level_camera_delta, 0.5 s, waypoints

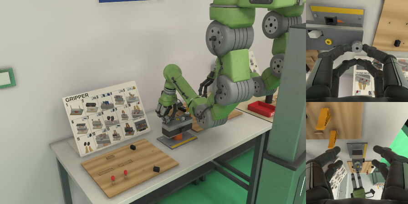R 299 572 1396, -36 89 -27, 60 0 -80, 72, tips 19 -44 146, 18 44 146, -18 44 146, -18 -44 146. L 52 619 1235, -13 98 16, -78 0 -62, 19, tips 18 17 146, 18 -18 146, -18 -6 142, -18 6 143. Base. Camera 762, -1 40 92, 100 2 0

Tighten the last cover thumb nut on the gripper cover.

R500500500500500500501t500500500m500500500r500500500 L519500501500634500485t500486494i500521492m500508496r500492496 B500500500
